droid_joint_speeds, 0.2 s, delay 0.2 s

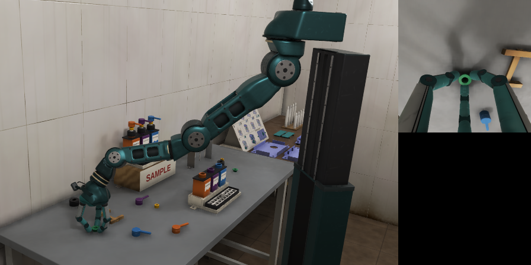R joints 7 42 37 24 -44 142, 648 -34 16, 0 0 -100, -94 -33 0, 24, tips 0 -21 152, 18 10 153, -17 10 153. Torso joints 778. Base. Camera 585 1198 702, -20 -94 -28, -98 19 6

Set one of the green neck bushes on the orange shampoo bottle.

[0.00, -0.02, 0.04, -0.01, -0.02, 0.01, 0.95, 0.000, 0.006, -0.008, -0.011, -0.005, -0.004, 0.009, -0.006, -0.004, 0.000, 0.000, 0.000, 0.00]
